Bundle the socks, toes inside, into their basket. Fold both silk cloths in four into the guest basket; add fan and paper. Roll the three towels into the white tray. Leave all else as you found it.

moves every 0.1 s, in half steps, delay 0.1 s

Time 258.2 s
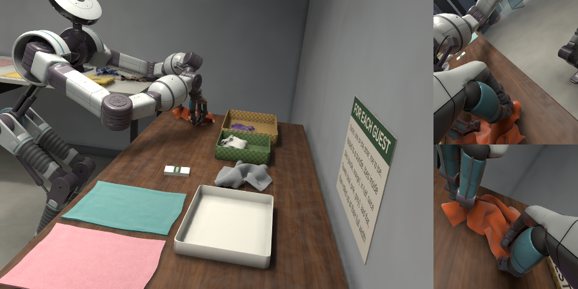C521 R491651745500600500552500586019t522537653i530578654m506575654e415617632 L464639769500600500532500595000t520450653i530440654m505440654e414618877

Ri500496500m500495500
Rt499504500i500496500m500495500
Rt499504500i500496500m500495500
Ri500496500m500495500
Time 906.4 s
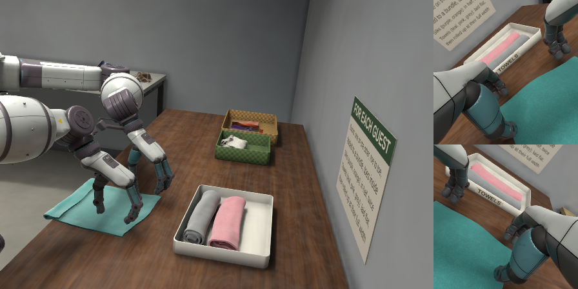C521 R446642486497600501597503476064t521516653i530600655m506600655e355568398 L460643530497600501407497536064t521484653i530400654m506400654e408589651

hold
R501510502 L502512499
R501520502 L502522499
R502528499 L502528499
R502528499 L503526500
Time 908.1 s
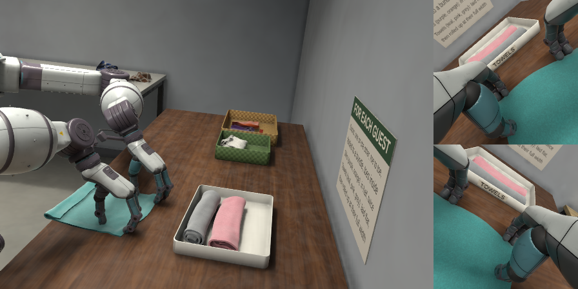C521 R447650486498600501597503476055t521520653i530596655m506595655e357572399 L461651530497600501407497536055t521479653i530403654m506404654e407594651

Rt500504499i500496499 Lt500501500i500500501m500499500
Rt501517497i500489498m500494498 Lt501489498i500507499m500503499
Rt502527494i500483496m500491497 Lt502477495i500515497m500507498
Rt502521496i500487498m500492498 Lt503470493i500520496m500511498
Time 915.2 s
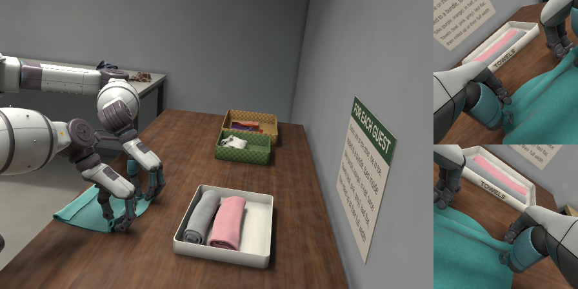C521 R447651486497600501597503476004t523547651i530571653m506571654e357572399 L459651530503600500407503536011t521461653i530429655m506430655e406594653

Ri500494498 Lt500494500i500507500m500506500
Lt500494499i500507499m500506499
Lt500493499i500507498m500506499
Lt500493500i500505499
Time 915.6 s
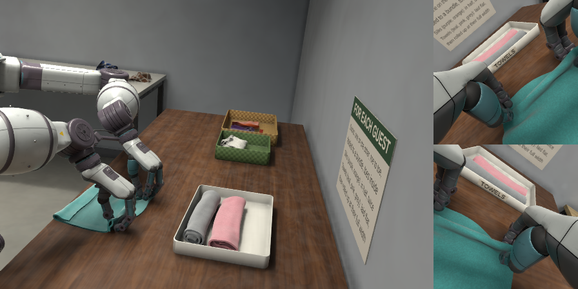C521 R447651486497600501597503476003t523547651i530571653m506571653e357572399 L459650530503600500407503536001t522457654i530436655m506436655e406594653

Lm500503500
Lt500496499
Lt500490497i500506498m500505498
Lt501484495i500509497m500506497
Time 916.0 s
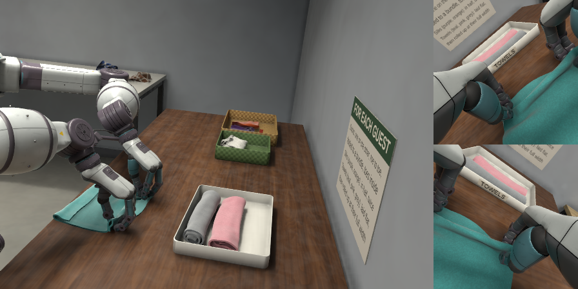C521 R447651486497600501597503476003t523547651i530571653m506571653e357572399 L459650530503600500407503536000t522454654i530439654m506438655e406594653

Lt501483495i500509496
hold
Lm501504498
hold
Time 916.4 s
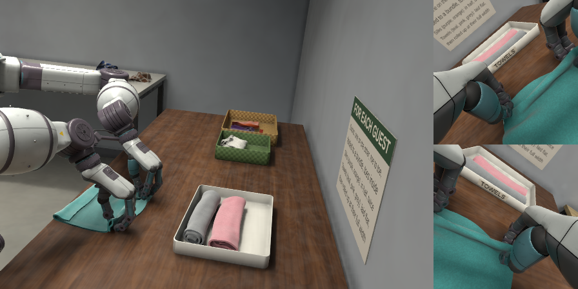C521 R447651486497600501597503476003t523547651i530571653m506571653e357572399 L459650530503600500407503536000t521451653i531439654m505441654e406594653

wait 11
R502502499
hold
hold
hold
Lt501490496i499507498m500501499
Lt501502499i500495501m500490501
Lt500515500i501482501m500480501
Lt500519501i500483500m500475502
Lt500519500i499478499m500479500
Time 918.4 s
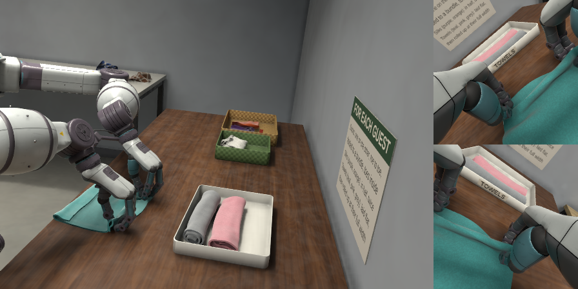C521 R447651486497600501597503476003t523547651i530571653m506571653e357572399 L459651530503600500407503536007t521457653i531430655m506428654e406594653

Lt500514500i498482498m500487499
R501502502 Lt500510499i498485498m500493499
Li498491499
Lt500499500i500494500m500497500
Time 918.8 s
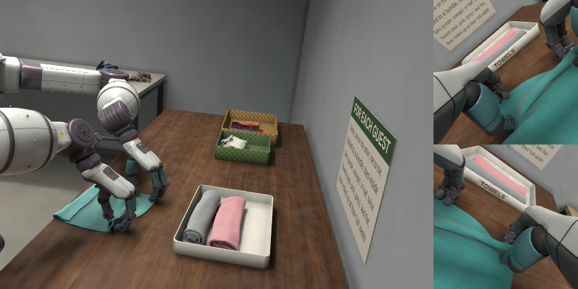C521 R447651486497600501597503476003t523547651i530571653m506571653e357572399 L459651530503600500407502536042t521473652i529409653m506411654e406594653

Lt501490500i501503501m500501500
Lt501484499i501508501m500503500
Lt501483498i500510500m500505500
Lt501489498
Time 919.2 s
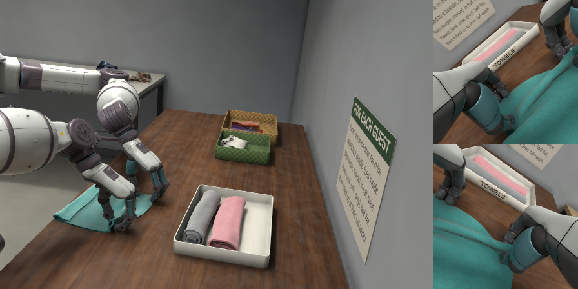C521 R447651486497600501597503476003t523547651i530571653m506571653e357572399 L459651530502600500407502536035t522466652i530409654m506411654e406594653

Lt500494499i500504500m500503500
Lm500502500
Lt500501501i501500500
Lt500503501i500499500
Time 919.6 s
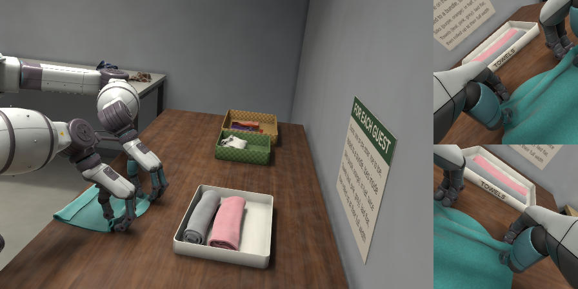C521 R447651486497600501597503476003t523547651i530571653m506571653e357572399 L459651530503600500407502536019t522456651i530416653m506416654e406594653

Lt500504501
Lt499504501
Lt499504501i500498501
hold
L502498499t500503501m500499501
L504492499501500504500t500506501i500499500m500498501
L506486498500502507500t500510501i500498500m500496501
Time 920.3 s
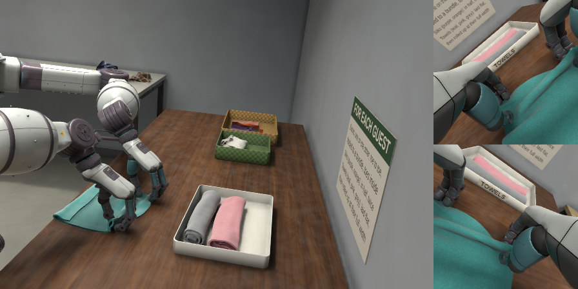C521 R447651486497600501597503476003t523547651i530571653m506571653e357572399 L459651530502600500407502536025t521461652i530414654m506416654e406594653

L509482498500500507500t500511500m500496500
L509484498500500507500t500508500
L504490499
hold
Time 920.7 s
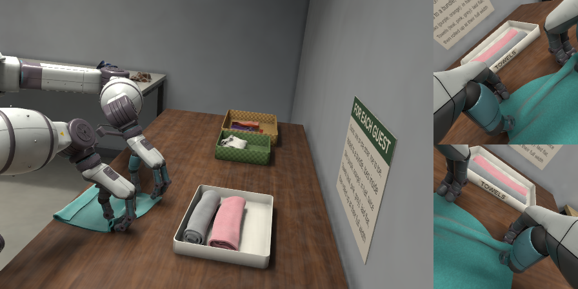C521 R447651486497600501597503476003t523547651i530571653m506571653e357572399 L460647530497600500407497537040t521472653i530412654m506412654e407592651

hold
hold
L507504500500498500500t500503500i500497500m500498500
L513506497502496499500e506492491
L515506496502494499500m500498500e506494491
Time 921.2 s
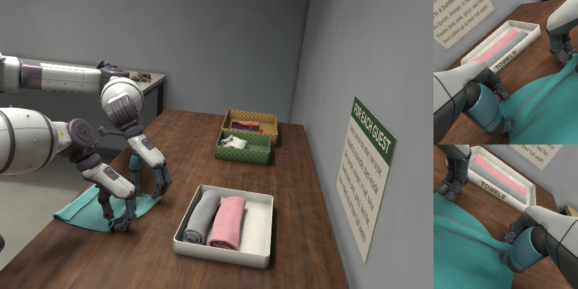C521 R447651486497600501597503476003t523547651i530571653m506571653e357572399 L461648530497600501407497536044t521474653i530410654m506410654e408592651

L512504496500496500500
L506508498
L503512500
L500516500
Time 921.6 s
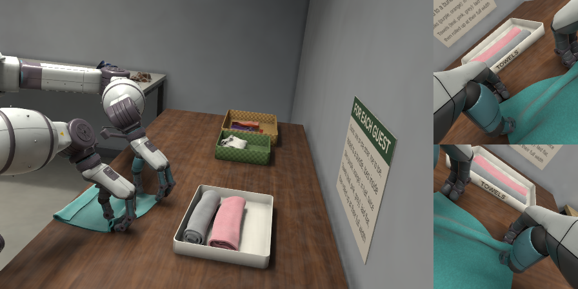C521 R447651486497600501597503476003t523547651i530571653m506571653e357572399 L463649529497600501406497534045t521475653i530409655m506409654e408592650

L502516499
hold
hold
hold
L500504500t500496500i500503500m500502501
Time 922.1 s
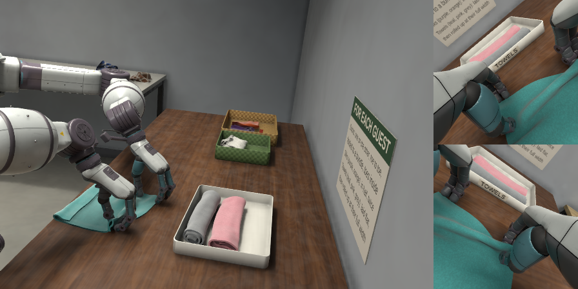C521 R447651486497600501597503476003t523547651i530571653m506571653e357572399 L463651529497600501406497534045t521475653i530409654m506410654e408593650

Lt500495500i500505500m500504500
hold
Lt500496500i500505500m500504500
Lt500496500i500505500m500504501
hold
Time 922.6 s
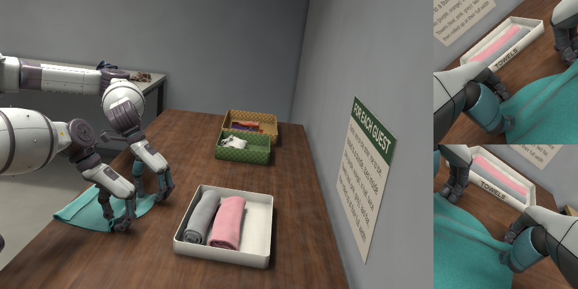C521 R447651486497600501597503476003t523547651i530571653m506571653e357572399 L463651529497600501406497534035t521470653i530415655m506415654e408593650

Lt500496500i500505500m500504500
Lt500496500i500505500m500505500
Lt500496500i500505500
Lt500496500i500505500m500504500
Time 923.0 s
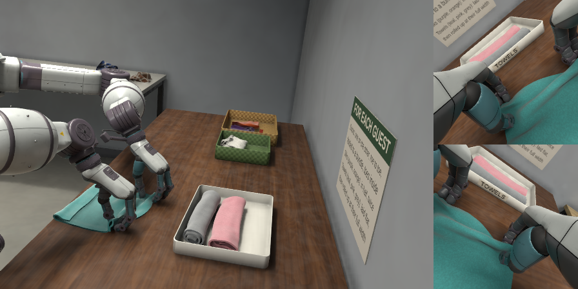C521 R447651486497600501597503476003t523547651i530571653m506571653e357572399 L463651529497600501406497534025t521466653i530421655m506420654e408593650

Lt500496500i500505500m500504501
Lt500496500i500505500m500504501
Lt500495500i500505500m500504501
Lt500495500i500505500m500505500
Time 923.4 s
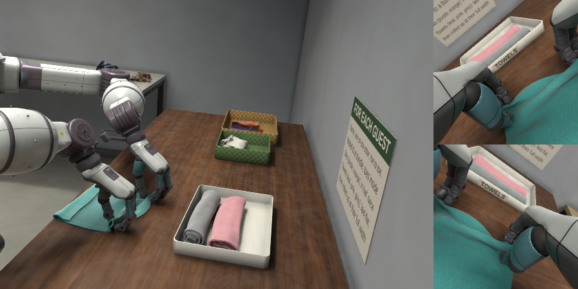C521 R447651486497600501597503476003t523547651i530571653m506571653e357572399 L463651529497600501406497534017t521463653i530426655m506425654e408593649

Lt500495500i500506500m500505500
Lt500494500i500506500m500505500
Lt500494500i500506500m500505500
Lt500494499i500507499m500505500
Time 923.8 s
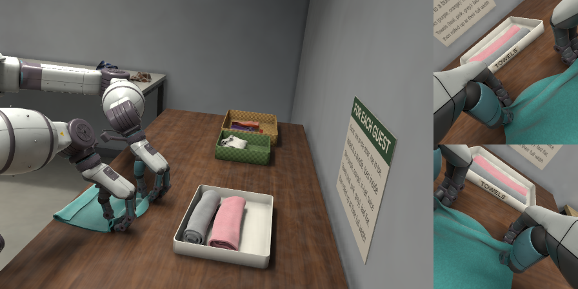C521 R447651486497600501597503476003t523547651i530571653m506571653e357572399 L463651529497600501406497534006t521458654i530433655m506431654e408593649

Lt500493499i500507499m500505500
Lt500497499m500505500
Li500502499m500505500
Lt500490498i500506498m500502499
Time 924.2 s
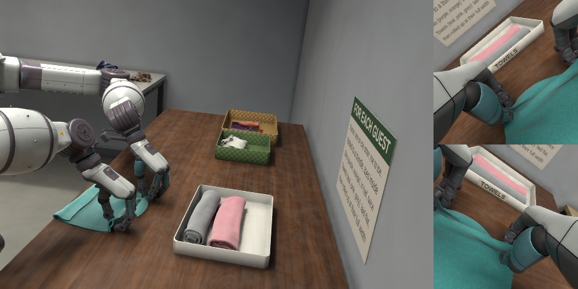C521 R447651486497600501597503476003t523547651i530571653m506571653e357572399 L463651529497600501406497534002t521458654i530436655m506436655e408593649

Lt501485496i500509497m500502498
Lt501481494i499512496m500503497
hold
Lm500504498
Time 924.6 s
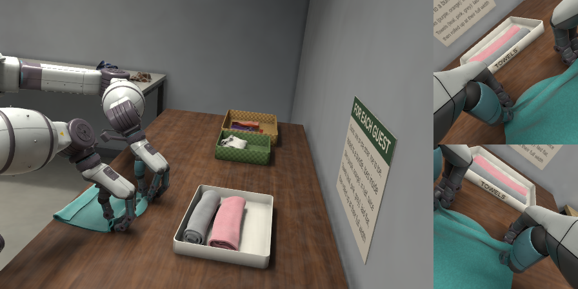C521 R447651486497600501597503476003t523547651i530571653m506571653e357572399 L463651529497600501406497534000t522457654i530437655m506436654e408593649

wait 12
R500478500498498497500 L498482501500504497500
R500456500498498494500 L498458501500508493500
R501442502498498491500e489474496 L497442502498506491500e495472516
R500446503498498491500 L494442502498502491500e497472510
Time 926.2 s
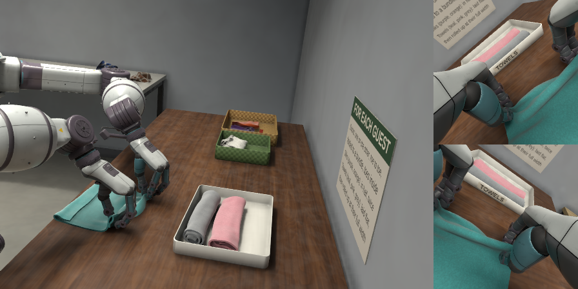C521 R447645486500600500597500477003t523547651i530571653m506571653e355569398 L463646529500600500407500537000t521457654i530437655m505437654e407591651

R500450503497498492500 L494446502497500492500e498474507
R500454500497498492500 L497448502497498492500
R501452502497498492500 L497448502497498492500
R503448500497498492500i499494499 L497446502500498493500
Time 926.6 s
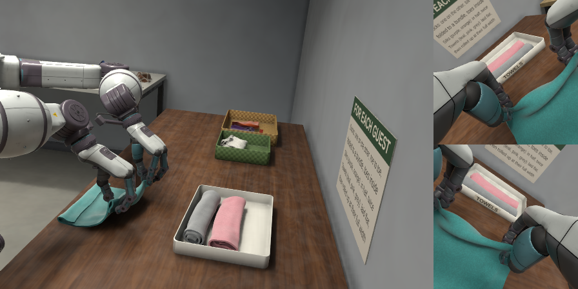C521 R447635487506600498598494479003t523548651i530571653m506571653e354565398 L462635530506600498407506536000t521457654i530437655m505437654e407586653

R504444502498498494500e493474500 L497442502500498493500
R508442501500498493500e491470502 L501436502498498494500e498468504
R512438503500496493500t500507498m500498500 L505432504498496494500e496462505
R514432502497496492500 L507424502498496491500e497458500
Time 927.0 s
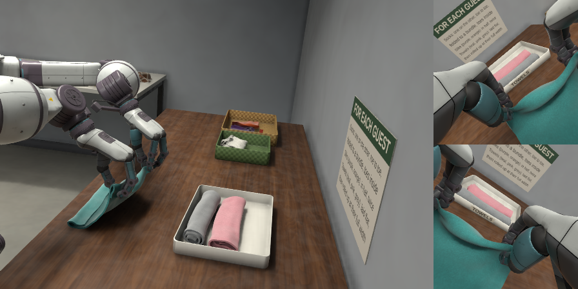C521 R448625487510599497597490480003t522547651i529570654m506570653e353562397 L462625530510599497407510535000t521457654i530437655m505437654e407583654

R511440501498496494500t500508498i500494498 L502438503500496493500e500472497
R514436502498496494500m500498499 L504434502498496494500e500470497
R514436499500496493500 L505432504498496494500e499468498
R514436502498498491500t500508498i500493498m500497499 L504432502500496493500e499468498
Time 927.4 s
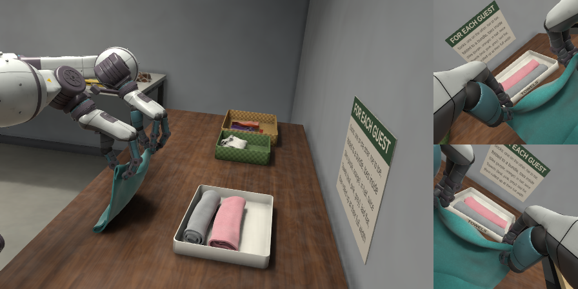C521 R452610487515599496597484484003t522547652i530571654m506570654e351555398 L463608531516599496407516532000t521457654i530437655m505437654e406574654

R520440500498498494500 L514436502500496493500
R529446498499496496500 L523444500499496496500
R538450496499496496500t500509497i500492497m500497499 L532448498499496496500
R538450496499496496500 L530448497
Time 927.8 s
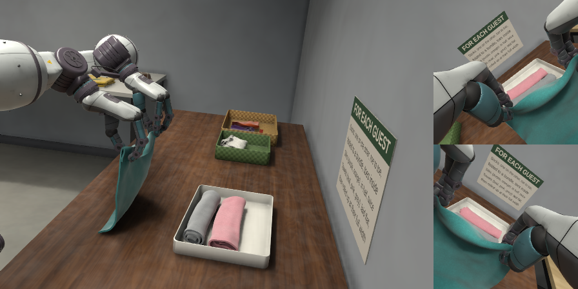C521 R456598487520598496597480486002t522548652i530571654m506569654e352552399 L467595531520598496407520529000t521457654i530437655m505437654e407569652

R536448498499496496500 L529448498499496496500e503472485
R536446498499496496500 L527446499499496496500e503472485
R536446498499496496500e508480514 L526446498499496496500e503472485
R538452496499496496500e508480514 L532452498499496496500t502482495e503478485
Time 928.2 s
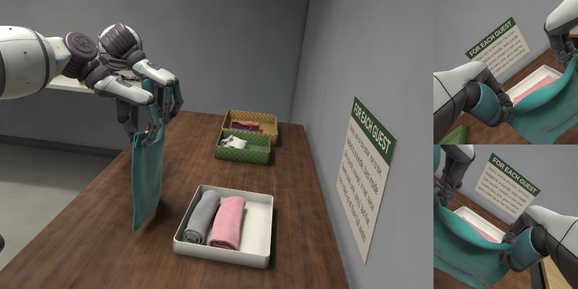C521 R463589487522597496597477488002t523548652i530570654m506569654e353549401 L472586530522597496406523527000t521457654i530437655m505437654e407565649

R548462494499498496500 L546460495498498494500e504484482
R558476491499500496500 L558476491499500496500e509492476
R567486489499500496500 L567484489499500496500
R566486490500500493500 L564486489500500493500
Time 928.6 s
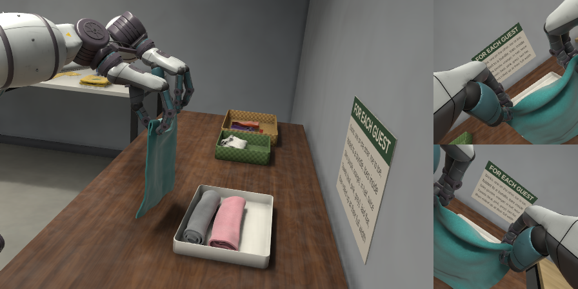C521 R473581485524597495596475490002t523548652i530571654m506569654e356546405 L481578529525597495407525525000t521457654i530437655m505437654e409562645

R541492491 L541490494
R513494497
hold
hold
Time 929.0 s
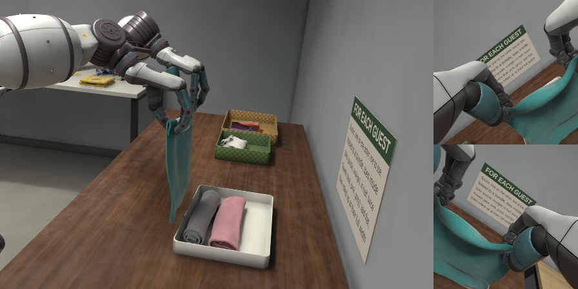C521 R482579484527596495596473490002t523548652i530571654m506569654e360547408 L490576528527596495407527525000t521457654i530437655m505437654e410562641

hold
hold
R502502499
L500500500
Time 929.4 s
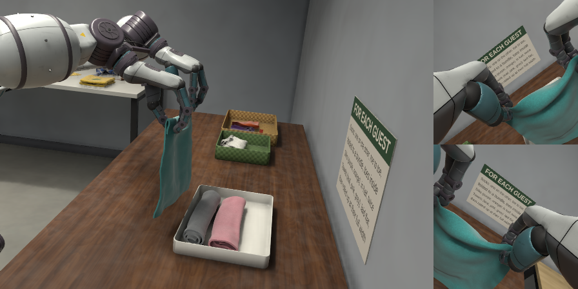C521 R482579484527596495596472490002t523548652i530571654m506569654e360547407 L490576528528596495407528525000t521457654i530437655m505437654e410562642

hold
hold
hold
hold
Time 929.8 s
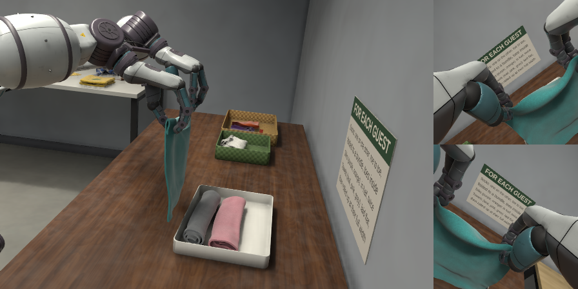C521 R482579484527596495596472490002t523548652i530571654m506569654e360547407 L490576528528596495407528525000t521457654i530437655m505437654e410562642

hold
hold
hold
hold
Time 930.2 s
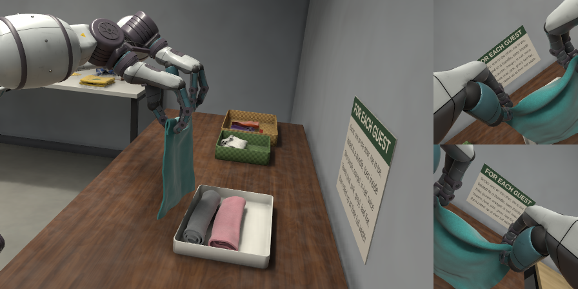C521 R482579484527596495596472490002t523548652i530571654m506569654e360547407 L490576528528596495407528525000t521457654i530437655m505437654e410562642

hold
hold
hold
hold
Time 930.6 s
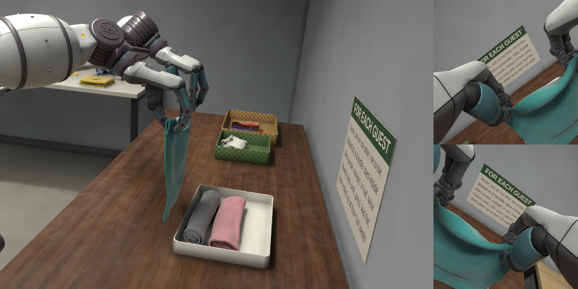C521 R482579484527596495596472490002t523548652i530571654m506569654e360547407 L490576528528596495407528525000t521457654i530437655m505437654e410562642

hold
hold
hold
hold
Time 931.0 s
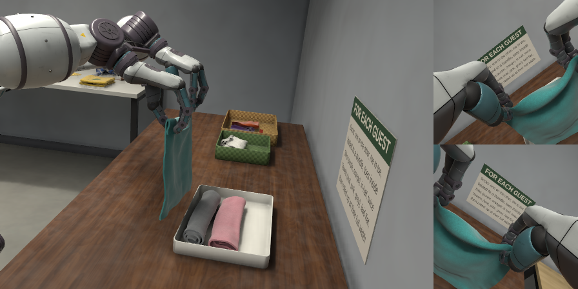C521 R482579484527596495596472490002t523548652i530571654m506569654e360547407 L490576528528596495407528525000t521457654i530437655m505437654e410562642

hold
hold
hold
hold
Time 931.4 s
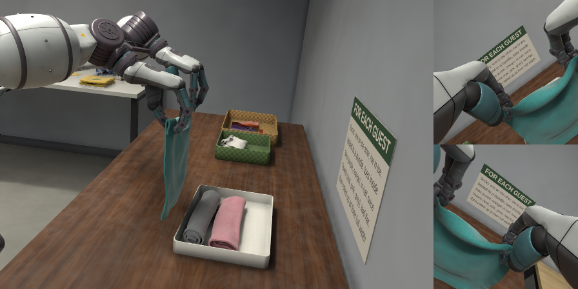C521 R482579484527596495596472490002t523548652i530571654m506569654e360547407 L490576528528596495407528525000t521457654i530437655m505437654e410562642

hold
hold
hold
R503514500 L503514500
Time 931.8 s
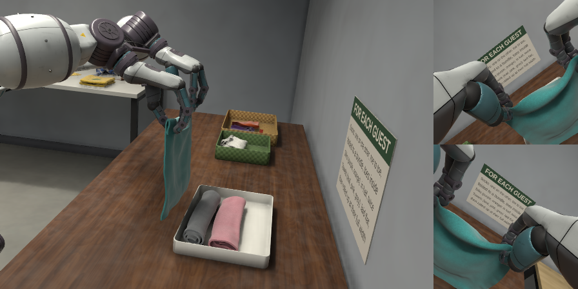C521 R482579484527596495596472490002t523548652i530571654m506569654e360547407 L490576528528596495407528525000t521457654i530437655m505437654e410562642

R507528500 L506528498
R509538498499500498500e504512499 L509536498499500498500
R509536498e500508497 L509534498
R496530501499500496500 L496532501499500496500
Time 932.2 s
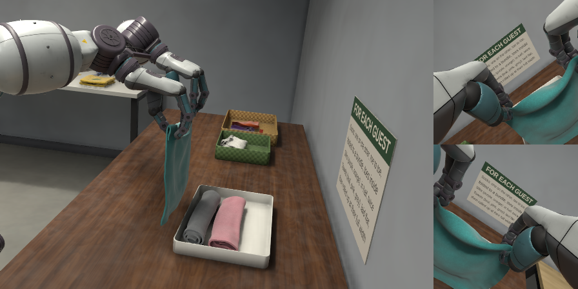C521 R483584483528596495595472490002t523548652i530571654m506569654e360549407 L491581528528596495408529525000t521457654i530437655m505437654e411565642

R482526503 L482528503e495512516
R478526504500500497500 L475526504e493506518
R478526504500500497500 L474524505499500498500
R469530506 L466530506
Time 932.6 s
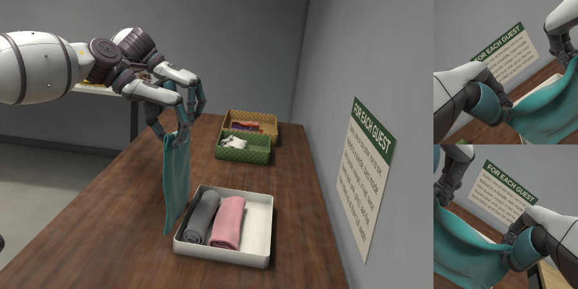C521 R480590484530595495595470490002t523548652i530571654m506569654e359551405 L488587528530595495408531525000t521456654i530437655m505437654e409567645

R459532506 L459534509
R453530508 L452532509
R452530506 L449532509
R453530508e483508485 L449532509e490508523
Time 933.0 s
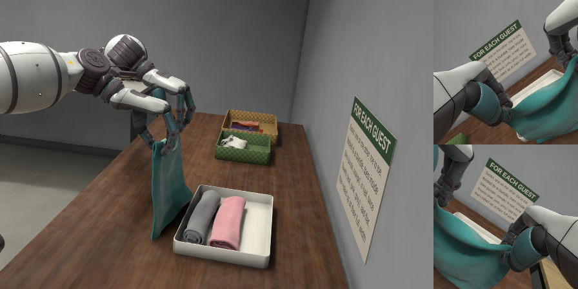C521 R472596485531595494594469490002t523548652i530571654m506569654e355555401 L479593530531595494408531525000t521456654i530437655m505437654e408571651

R454532510e483508485 L450534508
R458534507500500503500e485506487 L456536508501500502500
R460538508 L460538508
R463538508500500503500 L462540506502500503500
